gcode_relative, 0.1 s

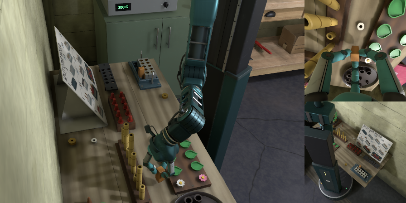R 392 140 896, 0 0 -100, -76 66 0, 21, tips 0 -20 152, 16 9 152, -15 9 151. Base. Camera 910 544 1741, -57 -51 -64, -70 71 6

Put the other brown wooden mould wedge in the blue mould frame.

G91 G1 X-0.6 Y-0.8 Z19.9 A0.0 B0.0 C0.0 S6.0
